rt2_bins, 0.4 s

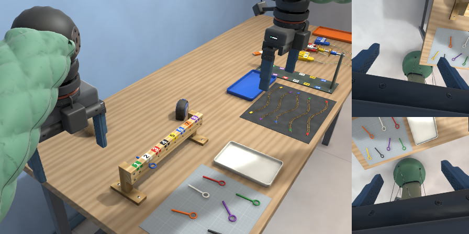R 622 -159 1175, 0 0 -100, 0 -100 0, 110. L 754 303 1148, 0 0 -100, 0 -100 0, 110. Camera 339 497 1526, 55 -61 -57, -74 -68 1

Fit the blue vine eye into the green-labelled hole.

0 128 127 128 128 128 128 0 131 118 124 128 126 128 35
